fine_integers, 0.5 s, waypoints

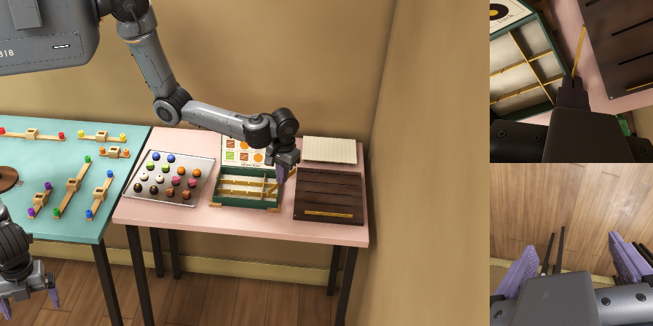R 575 -96 122, 0 0 -100, 0 -100 0, 94. L 264 620 80, -2 2 -100, 84 55 0, 1. Base. Camera 1431 151 1131, -75 23 -62, 29 96 0
57515,-9594,12164,-31411,2,17,9400,26397,61962,8034,-14802,-27406,-155,132,0,0,0

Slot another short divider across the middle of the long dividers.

57526,-9583,12169,-31410,2,5,9400,20838,53433,7693,-6951,-30223,-158,32,-1,-1,1
